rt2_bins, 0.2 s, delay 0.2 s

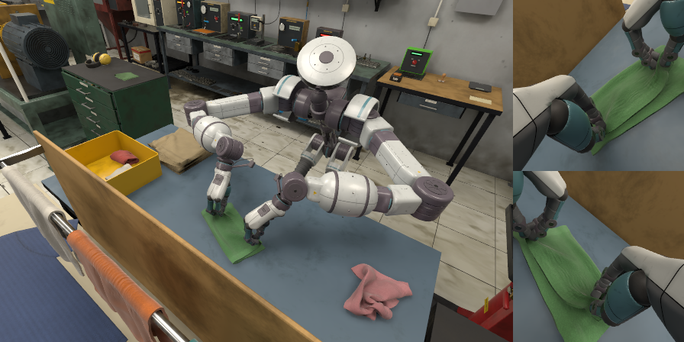R 770 -76 38, 0 1 -100, 98 19 0, 1, tips 24 49 152, 31 71 155, 5 70 154. L 786 117 40, -1 0 -100, -90 44 1, 0, tips 22 -55 150, 29 -67 154, 5 -66 154. Base. Camera 1312 462 825, -65 -45 -61, -60 80 5

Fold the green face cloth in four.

0 126 129 128 128 128 128 255 128 128 128 128 128 128 128 128 128 126 129 128 128 128 128 255 128 128 128 128 128 128 128 128 128 128 128 128
